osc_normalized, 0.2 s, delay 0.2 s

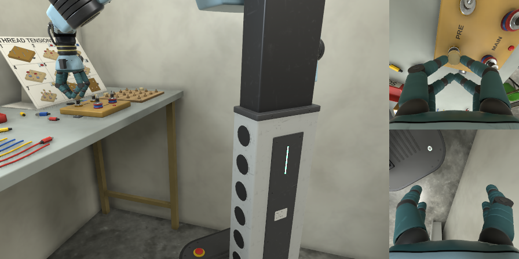R 134 -260 528, 22 -1 -98, 88 -42 20, 112, tips 19 -66 131, 19 66 131, -19 66 131, -19 -66 131. L 349 498 908, 0 0 -100, -48 -88 0, 19, tips 19 17 131, 19 -18 131, -19 -6 127, -19 7 127. Base. Camera -653 503 1076, 86 -40 -31, -42 -91 -1

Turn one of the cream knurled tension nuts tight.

[0.000, 0.000, 0.000, 0.000, 0.000, 0.000, -1.00, 0.000, 0.000, 0.000, 0.000, 0.000, 0.000, 0.000, 0.000, 0.000, 0.000, 0.000, 0.000, 0.051, 0.011, 0.000, -0.001, 0.002, -0.669, 0.93, 0.000, 0.000, 0.000, 0.000, 0.000, 0.000, 0.000, 0.000, 0.000, 0.000, 0.000, 0.000, 0.000, 0.000, 0.000]
